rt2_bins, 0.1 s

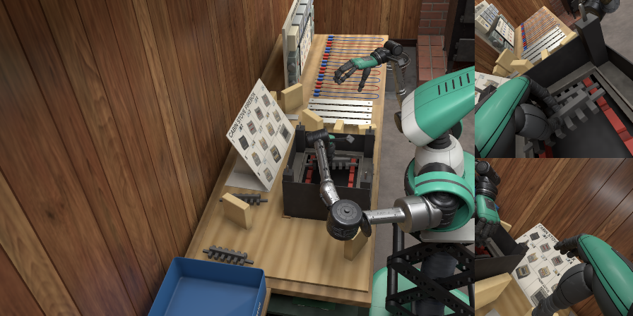R 363 -363 314, 47 33 -82, 68 46 57, 96, tips 15 -12 123, 21 106 124, 4 106 125, -13 107 122, -28 104 102. L 403 -80 167, -9 -7 -99, -1 100 -7, 6, tips 14 -37 124, 19 -59 126, 4 -58 124, -13 -56 121, -27 -56 109. Base. Camera 258 1339 1360, 26 -73 -63, -96 -25 -11

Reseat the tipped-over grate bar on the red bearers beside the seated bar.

0 128 128 128 128 128 128 0 128 128 128 128 128 128 128 128 128 128 128 128 128 128 128 128 128 128 128 128 128 255 128 128 128 128 128 128 128 128 128 128 128 128 128 128 128 128 128 128
